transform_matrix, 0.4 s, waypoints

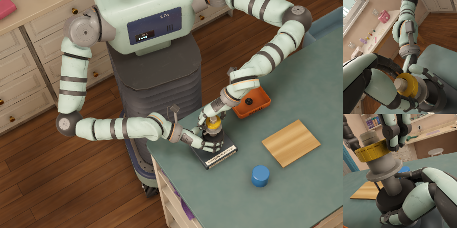R 475 62 94, -16 89 -43, 98 17 0, 63, tips 14 3 104, 19 78 105, 5 80 105. L 476 58 189, 0 1 -100, -7 100 1, 52, tips 13 -6 105, 18 -71 105, 3 -72 105. Camera 1239 -250 1565, -52 12 -85, 34 94 -7
right matrix: -0.071 0.985 -0.158 0.475 0.420 0.173 0.891 0.062 0.905 -0.003 -0.426 0.094; gripper: 0.063; thumb: 0.014 0.003 0.104; index: 0.019 0.078 0.105; middle: 0.005 0.080 0.105
left matrix: -0.997 -0.071 -0.002 0.476 -0.071 0.997 0.010 0.058 0.001 0.010 -1.000 0.189; gripper: 0.052; thumb: 0.013 -0.006 0.105; index: 0.018 -0.071 0.105; middle: 0.003 -0.072 0.105

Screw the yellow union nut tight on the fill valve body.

right matrix: -0.071 0.985 -0.157 0.475 0.418 0.173 0.892 0.060 0.906 -0.002 -0.424 0.095; gripper: 0.048; thumb: 0.019 0.054 0.088; index: 0.017 0.040 0.099; middle: 0.004 0.057 0.101
left matrix: -0.587 -0.809 -0.001 0.476 -0.809 0.587 0.006 0.056 -0.004 0.004 -1.000 0.189; thumb: 0.012 -0.007 0.105; index: 0.017 -0.072 0.105
